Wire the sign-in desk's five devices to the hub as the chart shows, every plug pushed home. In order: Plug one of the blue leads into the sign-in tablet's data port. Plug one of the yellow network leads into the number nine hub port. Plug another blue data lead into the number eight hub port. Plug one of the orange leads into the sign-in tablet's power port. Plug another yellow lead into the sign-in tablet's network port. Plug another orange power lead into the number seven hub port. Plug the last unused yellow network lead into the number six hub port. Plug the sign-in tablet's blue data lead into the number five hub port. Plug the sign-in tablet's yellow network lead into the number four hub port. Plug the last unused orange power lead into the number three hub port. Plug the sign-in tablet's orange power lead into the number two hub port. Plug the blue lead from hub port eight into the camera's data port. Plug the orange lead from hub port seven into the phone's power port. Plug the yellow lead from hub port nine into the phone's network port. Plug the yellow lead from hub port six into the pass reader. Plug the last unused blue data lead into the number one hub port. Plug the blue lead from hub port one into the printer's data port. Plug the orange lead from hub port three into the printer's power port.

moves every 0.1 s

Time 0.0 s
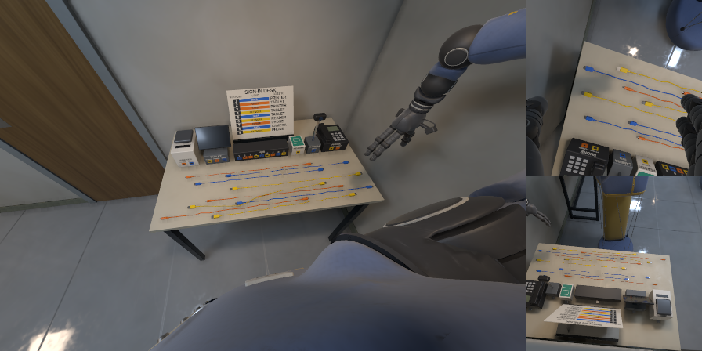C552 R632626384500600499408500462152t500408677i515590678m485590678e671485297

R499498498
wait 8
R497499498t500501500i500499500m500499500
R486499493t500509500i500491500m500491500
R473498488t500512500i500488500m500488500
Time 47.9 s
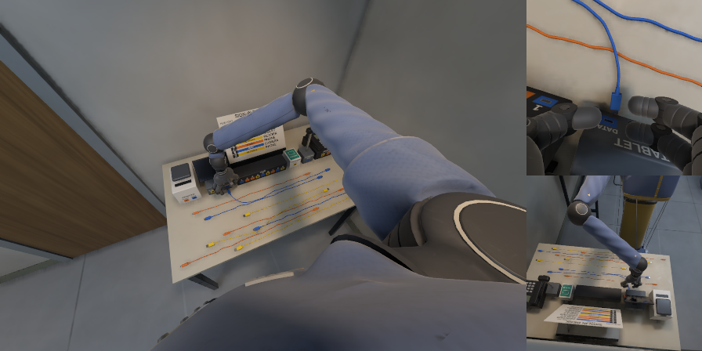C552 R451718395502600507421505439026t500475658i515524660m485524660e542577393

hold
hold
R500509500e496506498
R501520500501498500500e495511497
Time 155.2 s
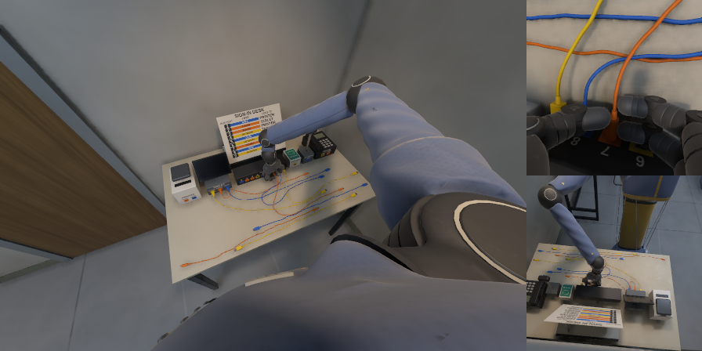C553 R521727425518596520413525458011t500482658i515515659m485516660e587574390

R499498498t500490501i500511501m500509500
R499499498t500496500i500504500m500504500
R499498498t500500501i500500501m500501500
R499495499t500501500
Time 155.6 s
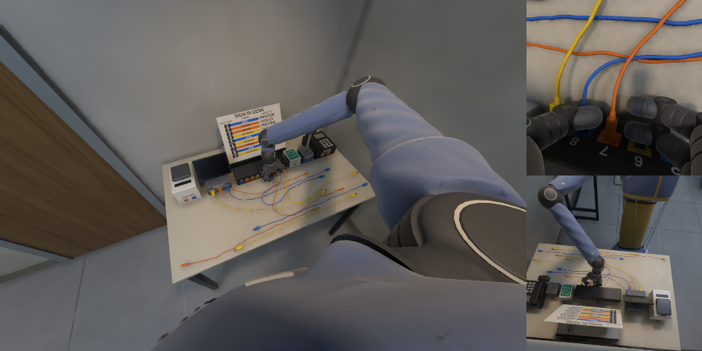C552 R521727425518596520413525458023t500476659i515522660m485522660e587574390

R500490499t500501500
R501485495e502490501
R503480491e506489500
R505475484e513489498
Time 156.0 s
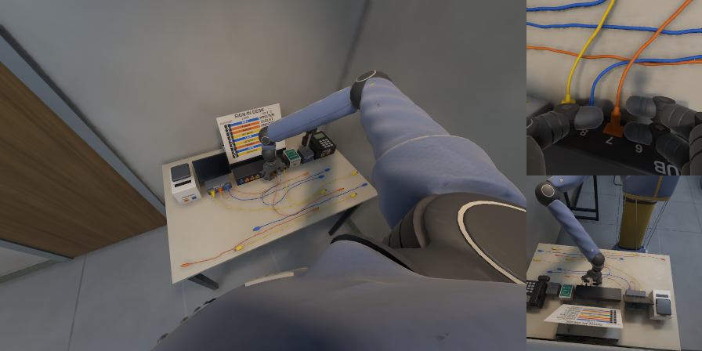C553 R522721422518596521413525458022t500477658i515521660m485522660e589570390

R508474480e516488497
R506482486
hold
R499499499
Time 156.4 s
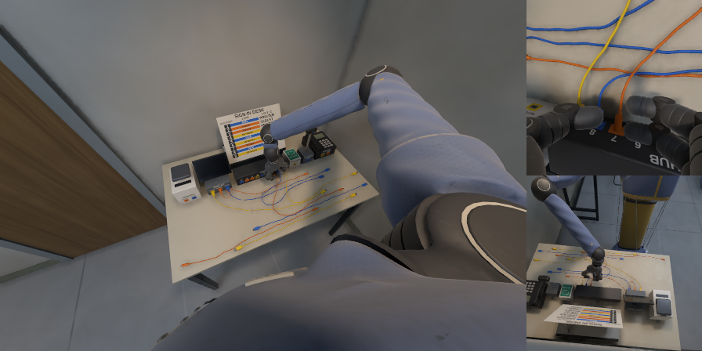C552 R524715418518596521413525458022t500477658i515521660m485522660e594566390

R498499499
hold
hold
R500497498
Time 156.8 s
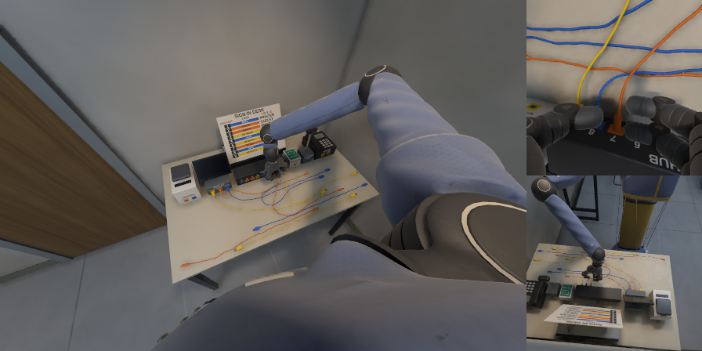C552 R524715418518596520413525458022t500477658i515521660m485522660e594566389

hold
hold
hold
R495492488500499500500t500498500i500502499m500502500
R490486476500496500500
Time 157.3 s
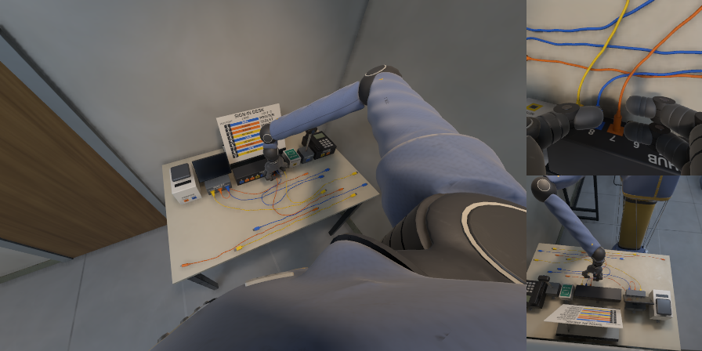C553 R523714416518596520413525458023t500476658i515522660m485522660e594566389

R485483468500490499500i500502500
R483484463500485499500
R482487460499483499500e495493503
R481490458499482500500
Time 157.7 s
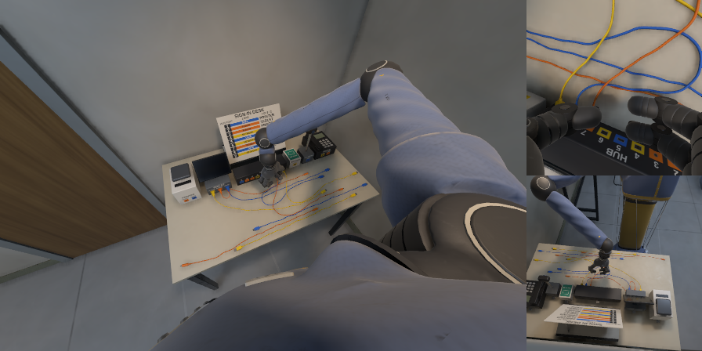C552 R516707401514596523423525441026t500475658i515523660m485524660e592562390

R479492459499482500500
R480496458498482499500
R480498458498482499500
R480499458499482499500e482504504
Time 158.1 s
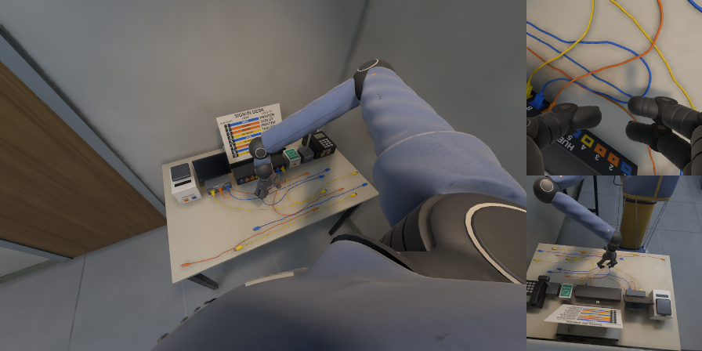C552 R508705384508597525442525422026t500475658i515523660m485524660e587563392

R480499457499482499500e478504504
R480499458499482499500e480508503
R480500458499482500500e481509502
R480501458499482500500e477509502
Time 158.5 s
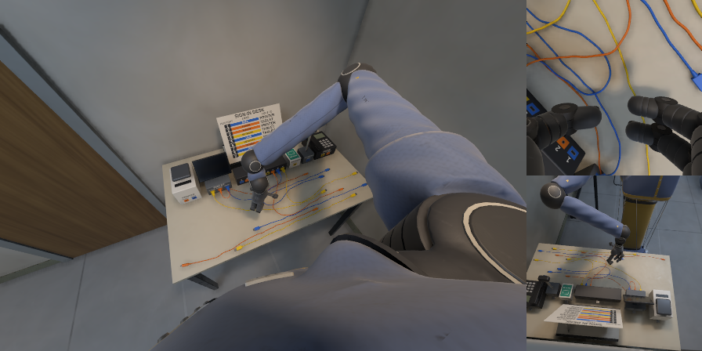C552 R499706366502597525466524409026t500475658i515523660m485524660e576566394

R480500458499482499500
R479500457499481499500
R479499458500481499500
R480500458500482499500
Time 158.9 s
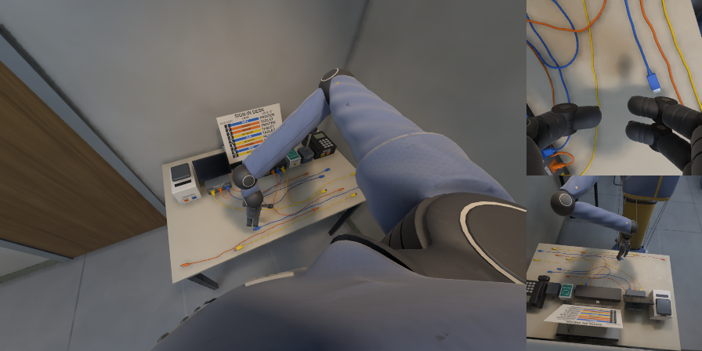C552 R490706348496597524494524403026t500475658i515523660m485524660e561571395

R480503458499482499500e468512499
R480505458499482499500e466514497
R480508459499482499500e468518495
R481512460500482499500e469522494
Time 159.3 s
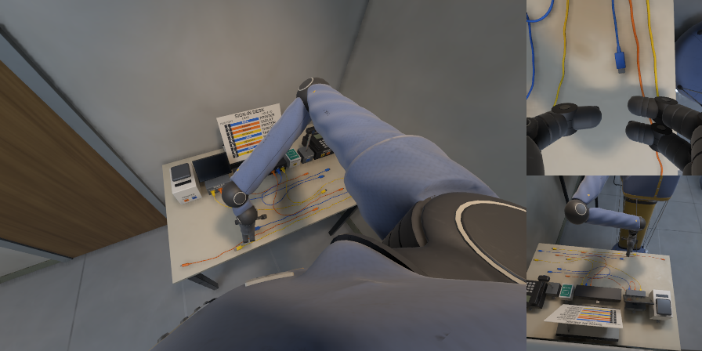C552 R482709331492597521521523405026t500475658i515523660m485524660e543577394

R483515464500483499500e473523492
R486517468500485499500e481523493
R488517474500487500500e489521493
R491515480500490500500
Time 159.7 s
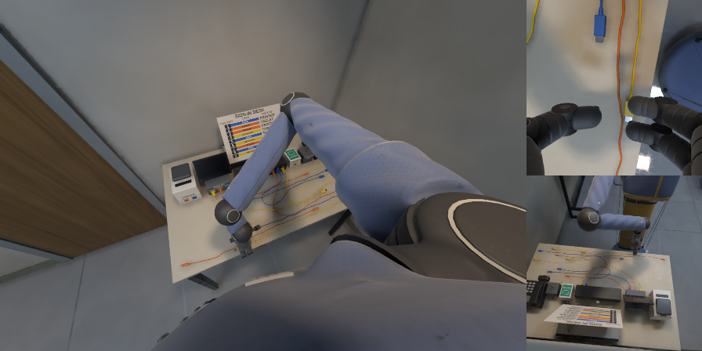C552 R476717317488597519542523412026t500475658i515523660m485524660e531588390

R495508489500494500500
hold
hold
hold
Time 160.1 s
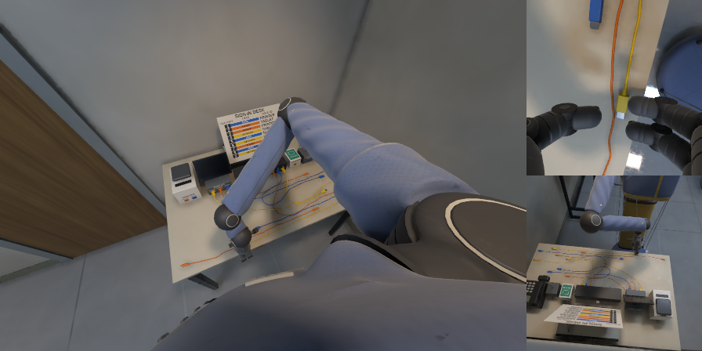C552 R474719315487597519547523415026t500475658i515523660m485524660e530590389

hold
R499499498
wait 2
R499499499
hold
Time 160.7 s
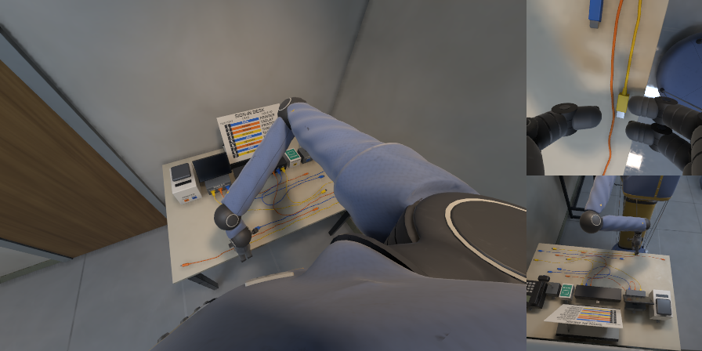C552 R474719315487597518547522415026t500475658i515523660m485524660e530590389

hold
R500509500
R500519501500499500500e528522498
R501521501499498500500e538529495
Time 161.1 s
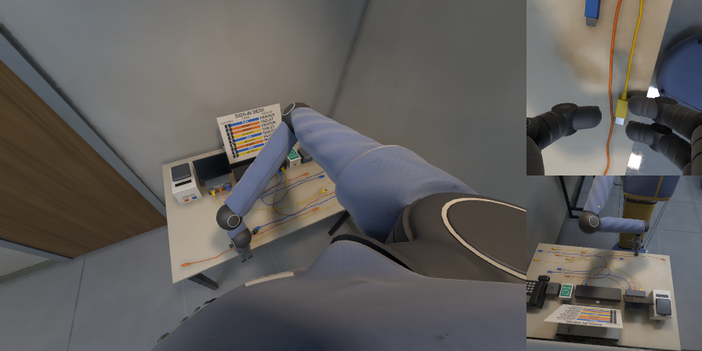C552 R475725315487598518548522415026t500475658i515523660m485524660e534595388

R502519500e531524495
R501516499
R499513499500499500500
R499509498
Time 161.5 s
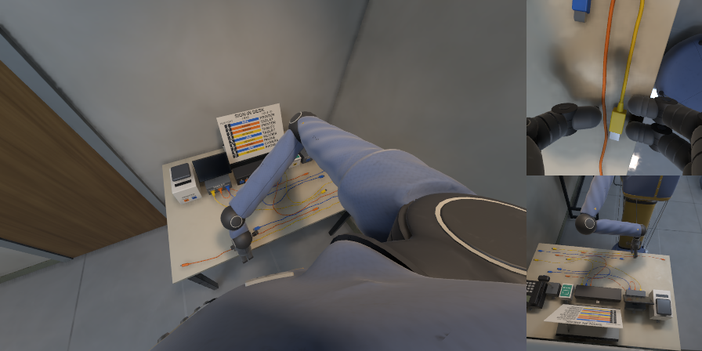C552 R474731315487598517549521415026t500475658i515523660m485524660e541602386

R499506499
hold
hold
R500502500501500501500t500505500i500498502m500497501
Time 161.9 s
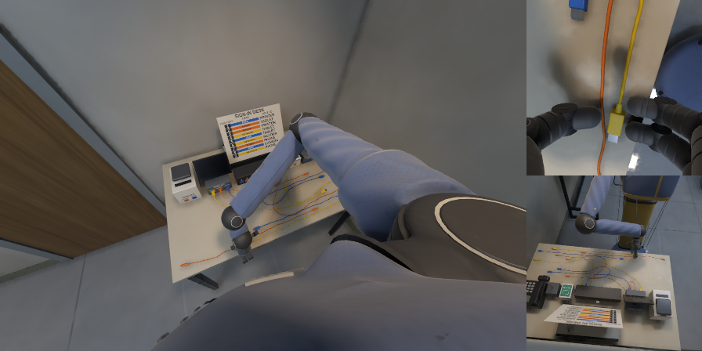C552 R474732315487598517549521416025t500475658i515522658m485523659e541603386

Rt500506500i500497502m500496501
Ri500497502
R499502500t500503500i500497502m500496501
Rt500503500i500497502m500496501
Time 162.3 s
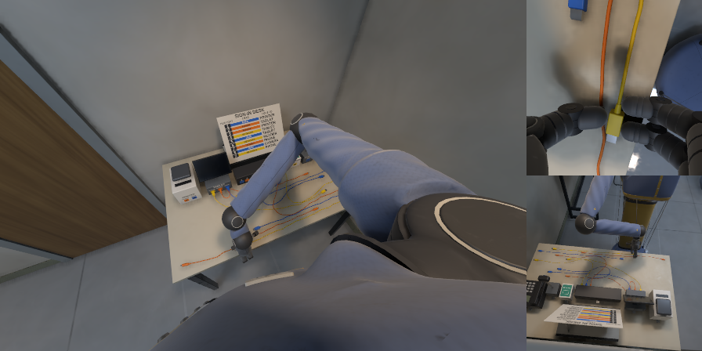C552 R474732315487598517549521416014t500481659i515517659m485518659e542603386

Rt500503500i500497502m500496501
Rt500504500i500497502m500496501
Rt500498500i500497502m500501501
Ri500500501
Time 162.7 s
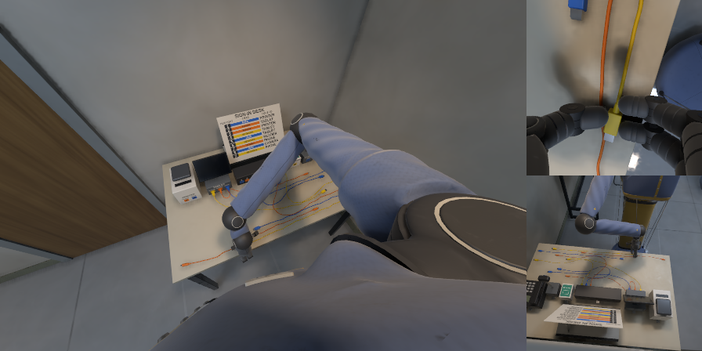C552 R474732315486598517549521416011t500481659i515513660m485516660e542603386

Rt500507496i500496498m500495498
Rt500507497i500498499m500496499
Rt500504499i500499500m500497500
Rm500497499
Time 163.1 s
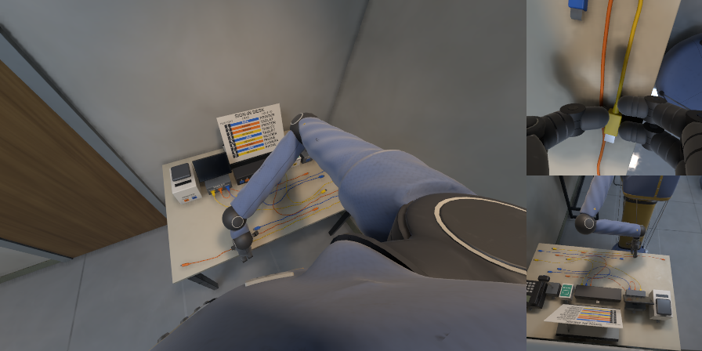C552 R474732315486598517549521416009t500483658i515513659m485516660e542603386

Rt500504498
Rt500505498i500498499m500496499
hold
hold
Rt500506497i500497499m500495498
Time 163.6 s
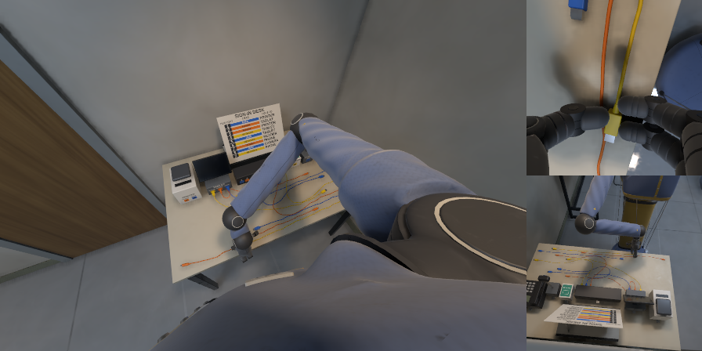C552 R474732315486598517549522416009t500483658i515513659m485516660e542603386

hold
hold
Rt500507496i500496498m500494497
R499497499
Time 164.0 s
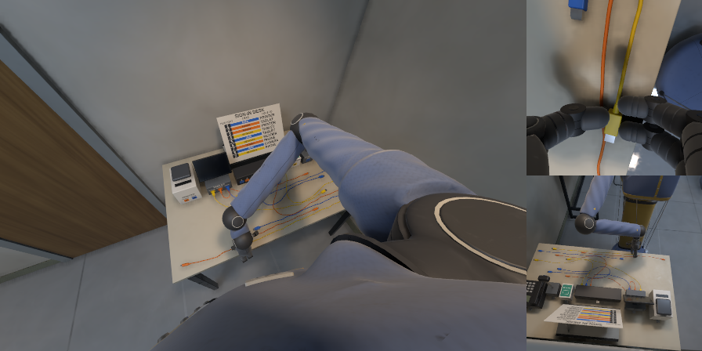C552 R474732315486598517549522416008t500483658i515513659m485516660e542603386

R500492499
R500486499t500508497i500494498m500492497
R500480499
R499475498t500509496i500493497m500491496
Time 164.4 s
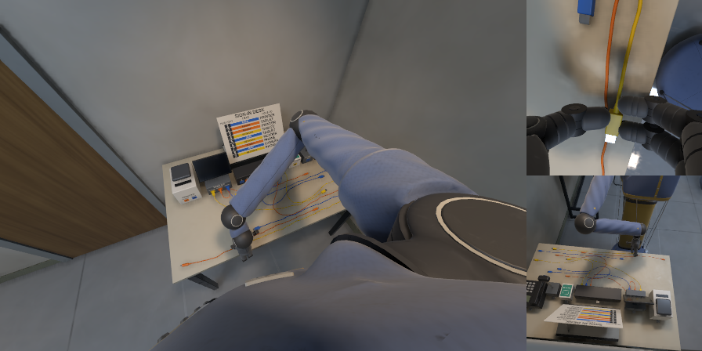C552 R475727315486598517549522416007t500484658i515513660m485516660e541600387

R499475498
R499484499t500510494i500492496m500490495e496487504
R500494499
hold
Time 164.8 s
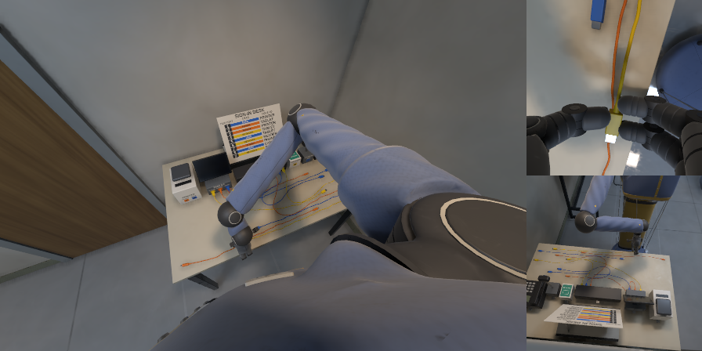C552 R475720316486597517549522416007t500485658i515513660m485516660e539596388

Rt500512493i500491495m500488494
R499497500500501500500
R502490506500505499500
R506481513499509499500t500513493i500490495m500487494
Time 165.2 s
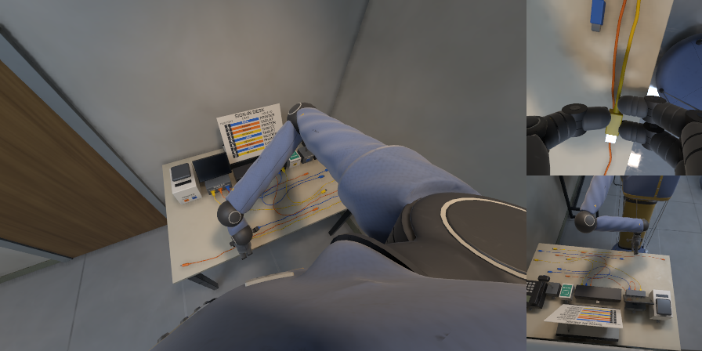C552 R475720316487598517548522415007t500485658i515513660m485516660e539594389

R509474521499513499500
R513472527499516499500t500514492i500489494m500486493
R515473533499517499500e529467510
R517478537499518499500t500515491i500488493m500485492e535467509
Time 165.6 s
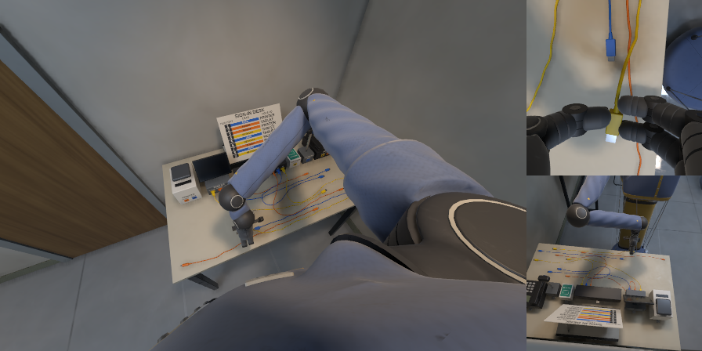C552 R481707329492598518526520406007t500485658i515513660m485516661e548582393

R518484539499518499500e541473506
R518489541499518499500e544480502
R519493542499519499500t500516490i500486493m500484492
R520497542499519499500
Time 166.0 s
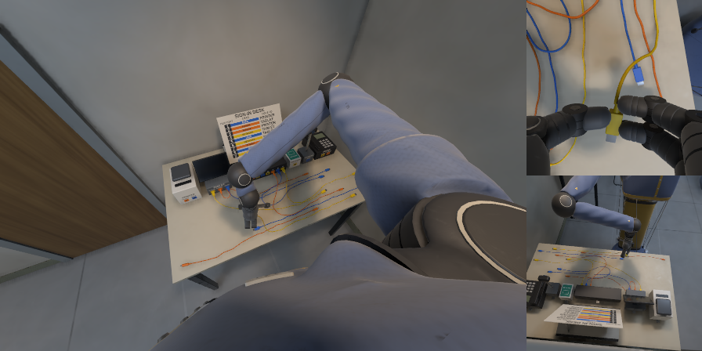C552 R489703347498598518499518402007t500485658i515513660m485516661e565572394

R520499543499518499500t500517489i500486492m500483491
R519498543499518499500
R519498543500518500500e536490495
R520499543500518500500e534489495
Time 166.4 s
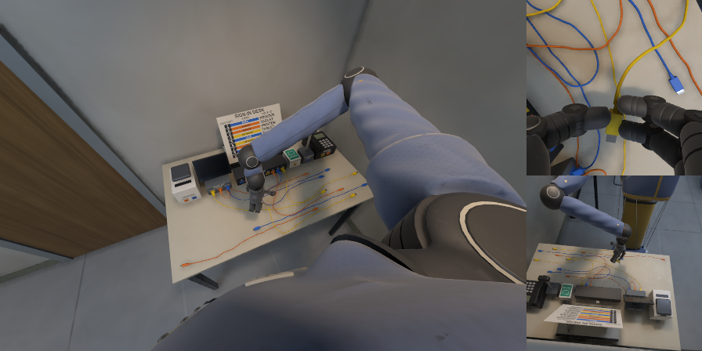C552 R498703366503599516472516405007t500485658i515512660m485516661e581568393

R520499542499518500500
R519499542499518500500
R519501542499518500500
R519504542499518500500
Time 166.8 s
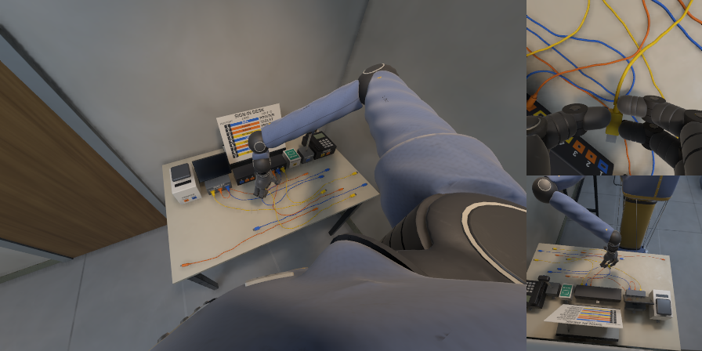C552 R506703385507599512447514416007t500485658i515512660m485516661e593565390

R519510540500518501500e517503494
R518516538500518501500
R515525533500518501500
R512532527499518501500
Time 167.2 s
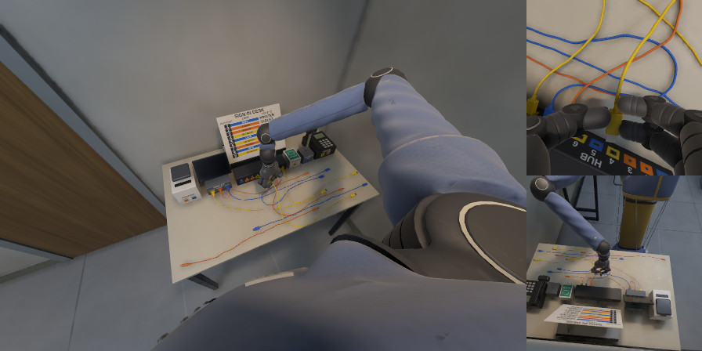C552 R514711402509599508426512434007t500485658i515512660m485516661e597568388

R508533523500516501500
R504530521500514500500e493519499
R500522520501509500500e489513501
R496514519501504501500e488509502
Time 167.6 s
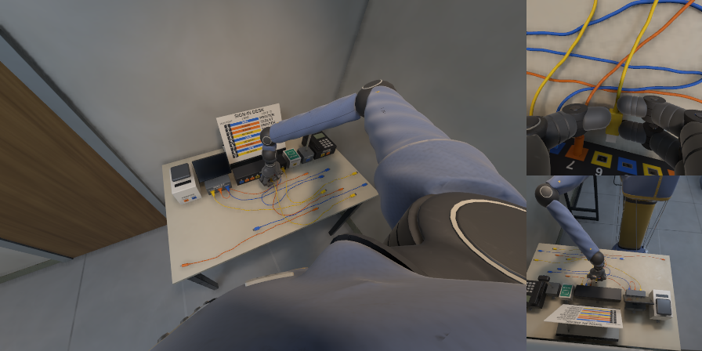C553 R517724411510599505415511449007t500485658i515512660m485516661e594576388

R495507516
R495502512
R496499505
hold
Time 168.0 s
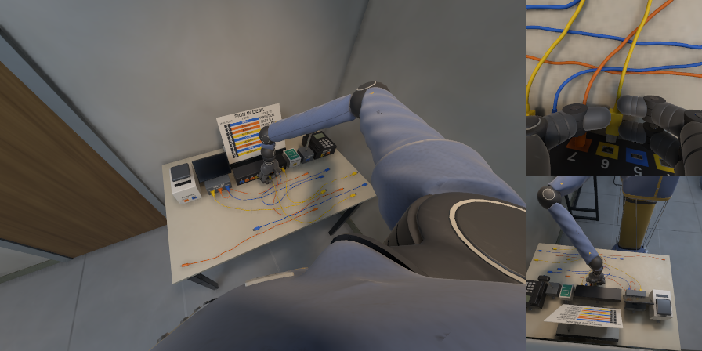C553 R515727418509599505413511451007t500485658i515512660m485516661e591577388

hold
hold
R499498502500502500500
R498498504499503501500
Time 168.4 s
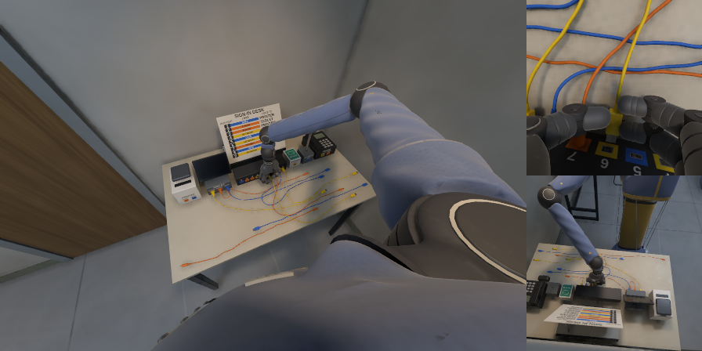C552 R515727418509599505413511452007t500485658i515512660m485516661e591577388

R498498505
R498498505
R497498503
R498499502
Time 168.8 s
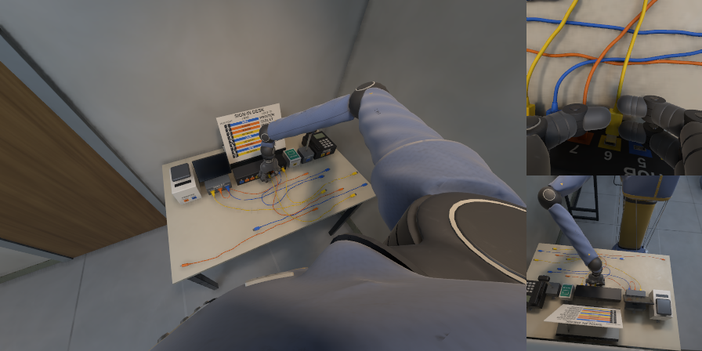C553 R514727420508600504412509453007t500485658i515512660m485516661e590578388

R498499502
R498498502
hold
hold
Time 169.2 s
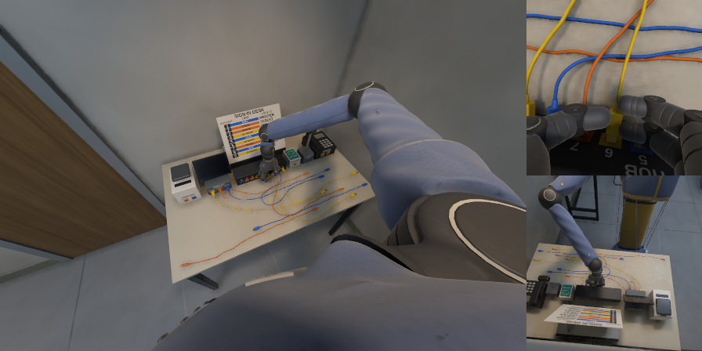C552 R513727421508600504412509453007t500485658i515512661m485516661e590578389

R498498502
R497498504
R496498507
R495497509
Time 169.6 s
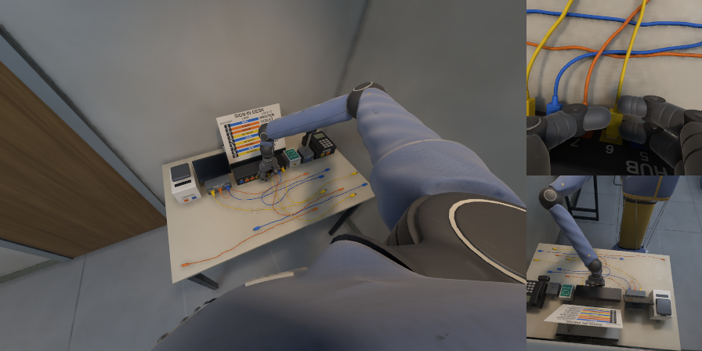C552 R513727423509600504412509453007t500485658i515512661m485516661e589578389

R494497510
R494498510
hold
hold
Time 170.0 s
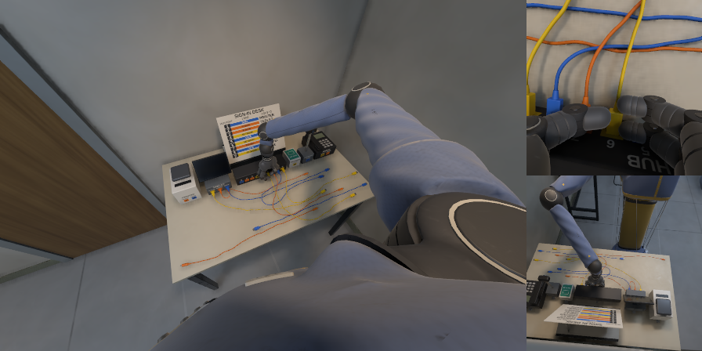C552 R512727425509600504412509453007t500485658i515512660m485516661e587578390

R498498502
R499498499
R499499498
hold
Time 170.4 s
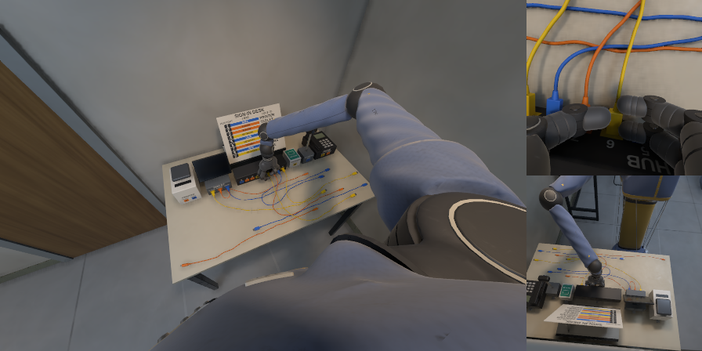C552 R512727424508600504412509453007t500485658i515512660m485516661e588578389

hold
Rt500516490i500488492m500485491
R499499498t500507495i500496496m500493495
Rt500496500i500506499m500502498
R498499497t500492501i500509500m500506499
R497498497t500491501i500510501m500506500
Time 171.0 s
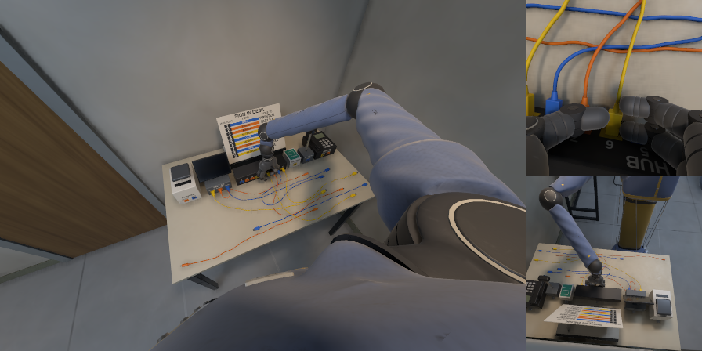C553 R512727423508600504412509453013t500482658i515516659m485518660e588578389

Rt500493501i500505501
Rt500495500m500501500
hold
R500495499
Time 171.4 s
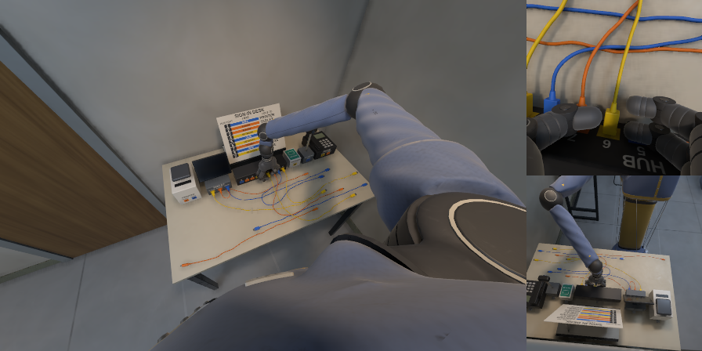C552 R512726423508600504412509453024t500475658i515522660m485522660e588578389

R500491498t500499501
R500485495t500502501
R503480491t500503500e508489500
R506475485e513485499
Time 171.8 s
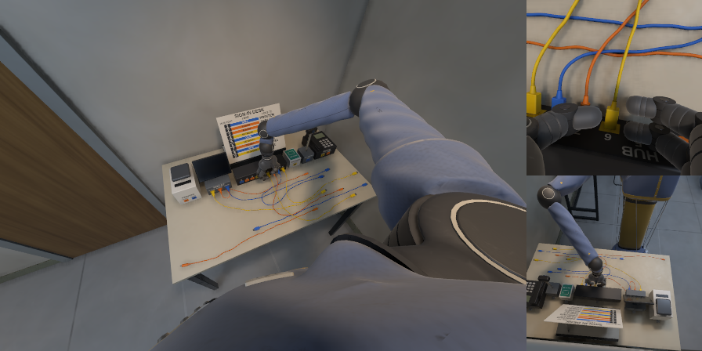C553 R512721421508600504412509453023t500476659i515522660m485522660e591575389

R507473480
R505482485
hold
hold
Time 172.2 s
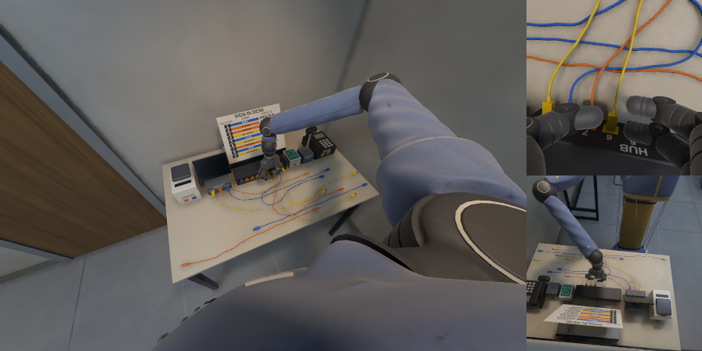C552 R515714416508600505412509453023t500477659i515522660m485522660e596571389

hold
hold
hold
hold
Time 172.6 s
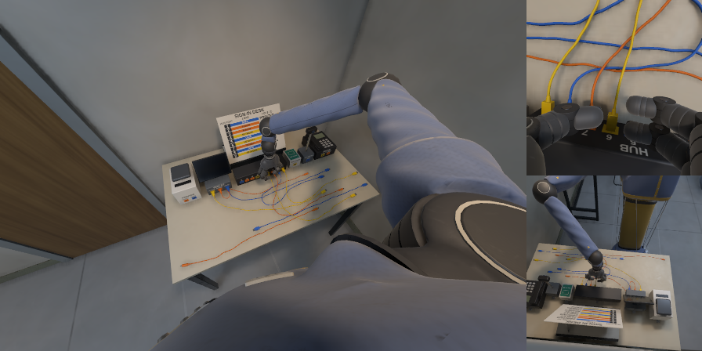C553 R515714416508600504412509453023t500477659i515522660m485522660e596571388

R500497498
hold
hold
hold
R511494496500502500500t500498500i500502500m500502500
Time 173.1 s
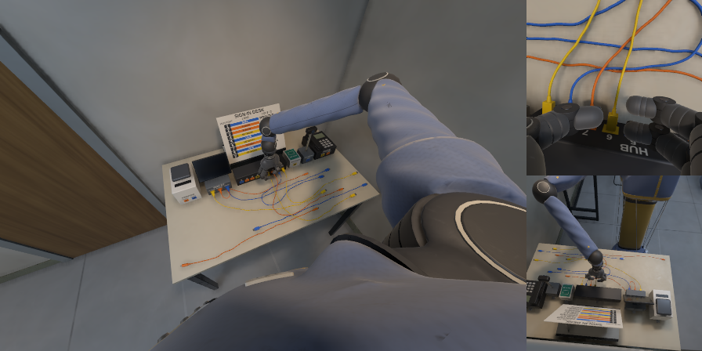C552 R515714416508600504412509453023t500477659i515522660m485522660e596571388

R524488492501504500500
R534485491501510500500
R538485492500515500500
R540487496500518499500e532493487
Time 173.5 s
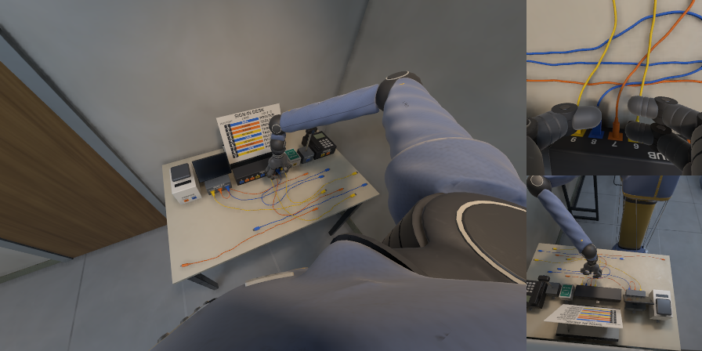C552 R528709413509600504406510466026t500475659i515523660m485523660e609568383

R540489500500519499500e529494487
R540492505500519499500e527495487
R541494508501518499500
R541496511501518499500
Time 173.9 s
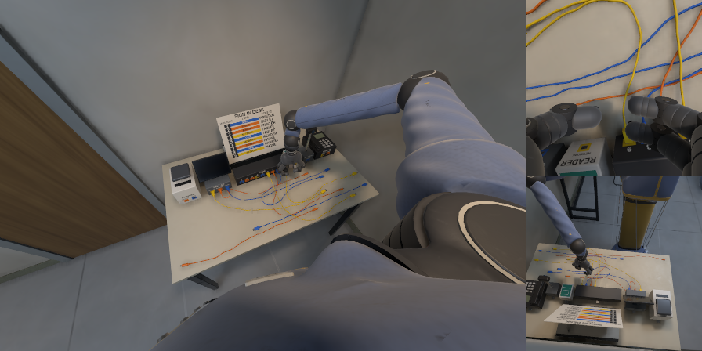C552 R546706415511599502401511494026t500475659i515523660m485524660e622565377

R541497513500518499500
R540498515500518499500
R539499516501519499500e514499491
R539500515501519499500e512499492
